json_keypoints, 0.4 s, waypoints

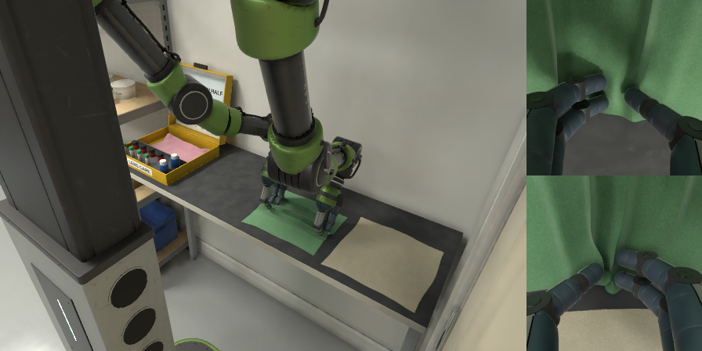R 471 -168 17, 1 0 -100, 100 0 1, 11, tips 0 -19 145, 12 11 146, -12 7 146. L 479 23 17, 1 0 -100, -100 0 -1, 15, tips 0 18 145, 12 -16 146, -12 -12 147. Base. Camera -290 -486 718, 68 49 -54, 59 -81 2
{"right": {"points": [470.5, -168.7, 137.0, 456.0, -168.4, 16.9, 486.5, -168.3, 17.1], "thumb": [0.0, -18.7, 145.1], "index": [11.5, 10.8, 146.2], "middle": [-11.5, 7.1, 146.5]}, "left": {"points": [477.6, 22.6, 137.0, 461.0, 22.9, 16.9, 496.2, 22.9, 17.1], "thumb": [0.0, 18.5, 144.7], "index": [11.5, -15.8, 146.2], "middle": [-11.5, -12.0, 146.7]}, "base": [0.0, 0.0, 0.000]}

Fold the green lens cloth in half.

{"right": {"points": [469.7, -168.5, 134.4, 457.2, -168.3, 14.3, 483.5, -168.2, 14.4], "thumb": [0.0, -15.3, 144.1], "index": [11.5, 9.1, 145.6], "middle": [-11.5, 3.2, 146.1]}, "left": {"points": [475.8, 22.8, 134.3, 465.9, 23.1, 14.3, 485.9, 23.1, 14.4], "thumb": [0.0, 2.9, 139.2], "index": [11.5, -2.9, 141.8], "middle": [-11.5, 1.2, 141.5]}, "base": [-0.1, 0.1, 0.000]}
